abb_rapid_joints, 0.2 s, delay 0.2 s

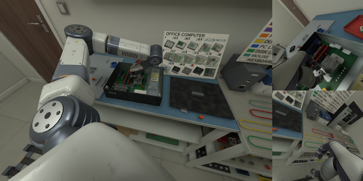R joints 120 78 -102 139 75 -79 63, 424 -268 187, 0 0 -100, 100 0 0, 37, tips 15 20 124, 24 73 125, 6 73 125, -10 40 66, -22 39 60. L joints 106 61 -115 110 74 -108 149, 469 405 75, 2 -1 -100, 22 -98 1, 8, tips 15 -30 124, 15 -63 126, 6 -43 74, -10 -40 66, -22 -39 59. Torso joints 597. Base. Head 45 48. Camera 106 56 507, 47 48 -74, 71 -70 0
T_ROB_R: MoveAbsJ [120.2,77.6,-102.3,139.0,74.7,-79.0,62.9], vmax, fine, tool0;
T_ROB_R: g_MoveTo 37.4;
T_ROB_R: Set_thumb [14.5,20.4,124.0];
T_ROB_R: Set_index [23.9,72.6,125.2];
T_ROB_R: Set_middle [6.4,72.9,125.1];
T_ROB_R: Set_ring [-9.9,40.0,66.0];
T_ROB_R: Set_little [-21.6,39.0,59.6];
T_ROB_L: MoveAbsJ [106.2,61.4,-114.9,109.9,74.4,-108.5,148.5], vmax, fine, tool0;
T_ROB_L: g_MoveTo 8.2;
T_ROB_L: Set_thumb [15.2,-30.1,124.4];
T_ROB_L: Set_index [15.4,-63.2,125.8];
T_ROB_L: Set_middle [6.2,-43.5,74.2];
T_ROB_L: Set_ring [-10.0,-40.0,65.8];
T_ROB_L: Set_little [-21.6,-39.5,59.1];
Set_torso [597.2];
Set_base [0.0,0.0,0.0];
Set_head [45.2,48.0];

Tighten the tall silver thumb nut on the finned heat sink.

T_ROB_R: MoveAbsJ [120.2,77.7,-102.3,139.0,74.7,-78.9,62.9], vmax, fine, tool0;
T_ROB_R: Set_thumb [14.6,20.3,124.0];
T_ROB_R: Set_index [23.7,72.8,125.0];
T_ROB_R: Set_middle [6.4,73.1,125.2];
T_ROB_R: Set_ring [-10.0,40.2,65.5];
T_ROB_R: Set_little [-21.3,39.1,59.3];
T_ROB_L: MoveAbsJ [104.8,60.3,-115.1,108.3,75.5,-108.5,150.3], vmax, fine, tool0;
T_ROB_L: g_MoveTo 0.0;
T_ROB_L: Set_thumb [15.3,-39.8,122.8];
T_ROB_L: Set_index [16.6,-52.1,123.5];
T_ROB_L: Set_middle [6.2,-43.5,72.3];
T_ROB_L: Set_ring [-10.1,-39.9,65.3];
T_ROB_L: Set_little [-20.6,-39.5,58.1];
Set_base [-0.1,0.1,0.0];
Set_head [45.1,48.0];
